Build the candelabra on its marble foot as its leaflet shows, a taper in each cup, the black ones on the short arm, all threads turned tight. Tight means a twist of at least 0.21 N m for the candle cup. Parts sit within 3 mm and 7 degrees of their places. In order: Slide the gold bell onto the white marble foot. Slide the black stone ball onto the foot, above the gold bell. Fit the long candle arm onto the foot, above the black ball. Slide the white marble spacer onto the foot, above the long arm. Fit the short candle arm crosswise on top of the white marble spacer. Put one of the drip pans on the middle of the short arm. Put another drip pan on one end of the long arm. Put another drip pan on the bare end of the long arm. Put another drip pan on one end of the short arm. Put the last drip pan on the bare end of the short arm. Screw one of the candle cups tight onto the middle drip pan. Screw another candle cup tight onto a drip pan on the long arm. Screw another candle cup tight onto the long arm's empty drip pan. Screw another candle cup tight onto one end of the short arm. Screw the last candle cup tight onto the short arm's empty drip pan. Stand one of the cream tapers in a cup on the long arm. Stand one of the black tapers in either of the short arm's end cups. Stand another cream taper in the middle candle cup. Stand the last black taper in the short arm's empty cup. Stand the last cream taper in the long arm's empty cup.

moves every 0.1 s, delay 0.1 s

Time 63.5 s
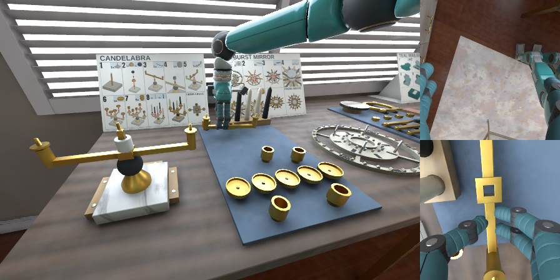C530 R510555375499600501513501401006t500489644i512512646m488512645e564481326 L386469186499600501583500556126t500575645i512426647m488426647e417432120 E466530

R483476480500519500500
R480479476499519500500
R478480475499519500500e495489502
R478480475499519500500
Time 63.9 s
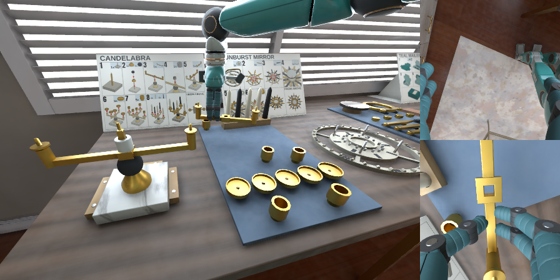C530 R503544368500600501485501401006t500489643i512512646m488512645e565476327 L386470186499600501583500556126t500575645i512426647m488426647e417432120 E466530

R479479476500519500500
R478479475500519500500
R478480475499519500500
R479480475499519499500
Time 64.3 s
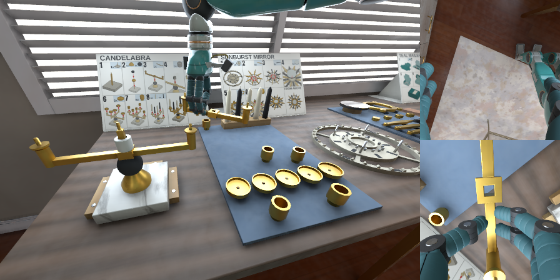C530 R494535357500600501458501409006t500489643i512512646m488512645e562472327 L386469186499600501583500556126t500575645i512426647m488426647e417432120 E466530

R479479475499519499500
R478479476500519500500
R478480475500519500500
R479480476499519500500
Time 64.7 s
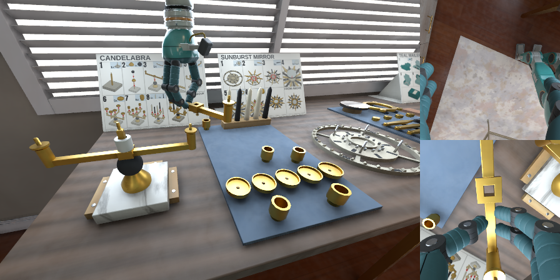C530 R484526346500600501434501425006t500489643i512512646m488512645e556469328 L386469186499600501583500556126t500575645i512426647m488426647e417432120 E466530

R479480476499519500500e481489498
R478479475500519500500
R478479475500519500500
R480484476499519500500
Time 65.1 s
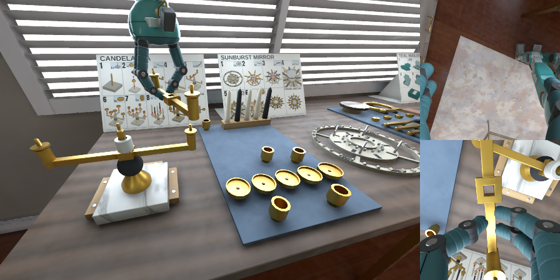C530 R474518336500600501415500447006t500489643i512512646m488512645e548465327 L386470186499600501583500556126t500575645i512426647m488426647e417432120 E466530

R482492480499518500500
R485502483499516500500
R491508489500512500500
R496509494500508500500
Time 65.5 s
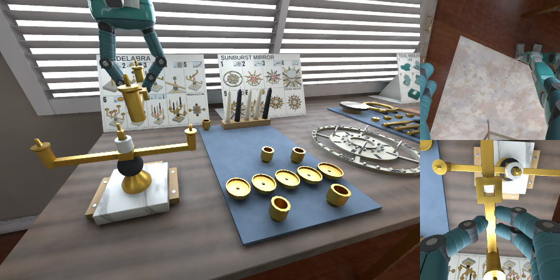C530 R466515327500600500404500472006t500489643i512512646m488512645e540464326 L386470186499600501583500556126t500575645i512426647m488426647e417432120 E466530

R498506498
R499502500
hold
hold
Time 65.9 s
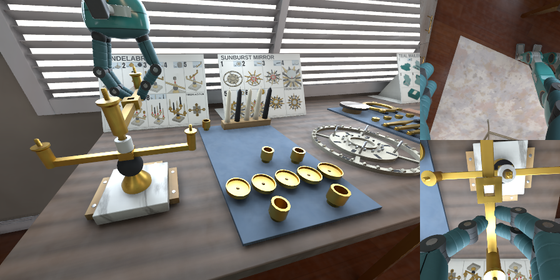C530 R465517325500600500402500479006t500489643i512512646m488512645e539466325 L386470186499600501583500556126t500575645i512426647m488426647e417432120 E466530

R494503497498500501500
R489505494496500502500
R487507493496500502500
R489506494497500502500
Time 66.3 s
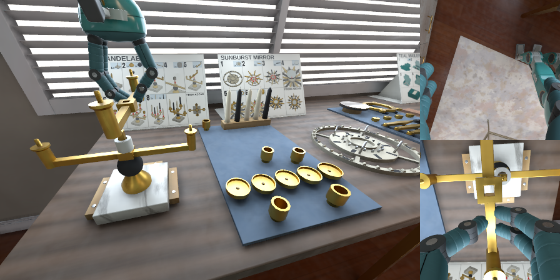C530 R463519324499600497402498478006t500489643i512512646m488512645e537467325 L386470186499600501583500556126t500575645i512426647m488426647e417432120 E466530

R492507495497499502500
R495507497
R497510498
R499512499
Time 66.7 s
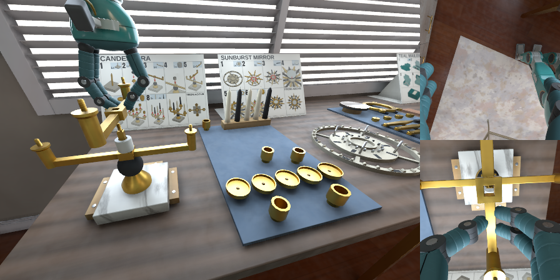C530 R459522322496600494403495478006t500489643i512512646m488512645e535470324 L386470186499600501583500556126t500575645i512426647m488426647e417432120 E466530

R500512500
R500510500
R500509500
R500508500
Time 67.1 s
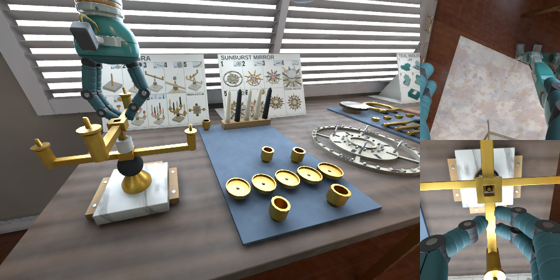C530 R459527322496600494403495478006t500489643i512512646m488512645e535473324 L386470186499600501583500556126t500575645i512426647m488426647e417432120 E466530

R500508500e500501501
R500507500
R500504500
hold
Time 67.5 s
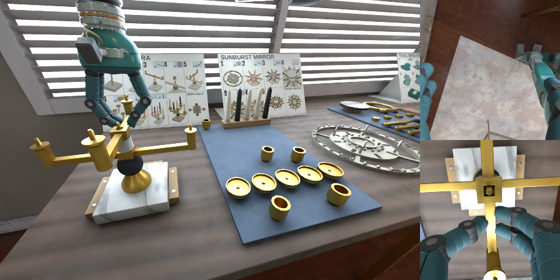C530 R458530321497600494403495478006t500489643i512512646m488512645e535473324 L386470186499600501583500556126t500575645i512426647m488426647e417432120 E466530

hold
hold
R500500500t500516492i500485493m500487494
Rt500505498i500495498m500495499
Rt500499500i500501500m500501500
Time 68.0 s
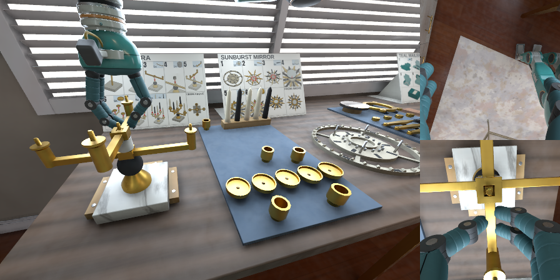C530 R458531321496600494403495478006t500489644i512512646m488512645e535474324 L386469186499600501583500556126t500575645i512426647m488426647e417432120 E466530

Rt500498500i500502500m500502500
Rt500497500i500503500m500503500
Ri500503500m500503500
hold
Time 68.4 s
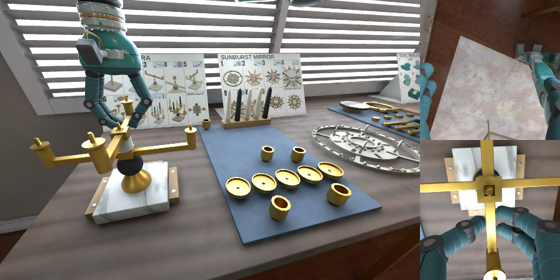C530 R458530321496600494403495478013t500486644i512516646m488516646e535474324 L386470186499600501583500556126t500575645i512426647m488426647e417432120 E466530

Rt500497500i500502500
R500499500t500496501i500502500m500502500
R500494500t500496501
R500488500t500497501m500502501
R500478500
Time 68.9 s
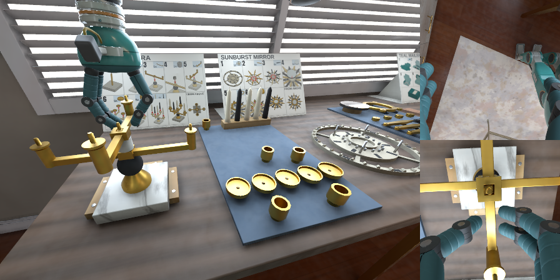C530 R458529322496600494403495478019t500482645i512518646m488518646e535473324 L386469186499600501583500556126t500575645i512426647m488426647e417432120 E466530

R500471500
R501474500
R500483500
R500492500
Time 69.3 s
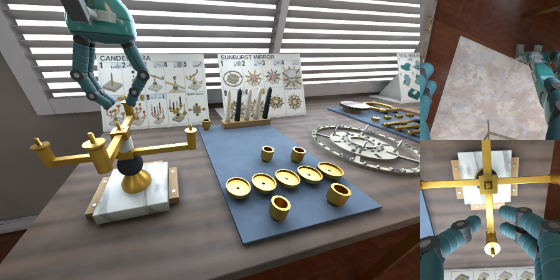C530 R459518321496600494403495478021t500481645i512518646m488519647e535468324 L386470186499600501583500556126t500575645i512426647m488426647e417432120 E466530

hold
hold
hold
B500503497
B499508493
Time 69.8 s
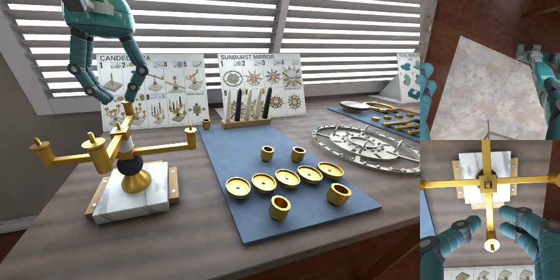C530 R459517322496600494403495478021t500481645i512518646m488519647e534467324 L386469186499600501583500556126t500575645i512426647m488426647e417432120 E466530

B499514488
B499520484
B498525480
B498529476
